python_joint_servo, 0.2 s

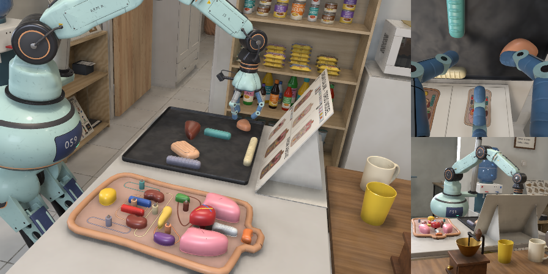R joints -27 47 68 -5 57 -32, 540 278 90, -1 -1 -100, 48 88 -2, 61, tips 0 -39 147, 33 19 146, -33 19 146. Torso joints 255. Base. Camera 677 -970 582, -18 88 -43, 97 24 8
arm.servo_j([-0.463, 0.826, 1.192, -0.090, 1.002, -0.564])
arm.gripper.move(0.061)
arm.move_thumb(0.000, -0.039, 0.147)
arm.move_index(0.033, 0.019, 0.146)
arm.move_middle(-0.033, 0.019, 0.146)
torso.move(0.255)
base.move(0.000, 0.000, 0.000)

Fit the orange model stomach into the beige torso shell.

arm.servo_j([-0.530, 0.924, 1.050, -0.086, 1.044, -0.556])
arm.move_index(0.033, 0.020, 0.146)
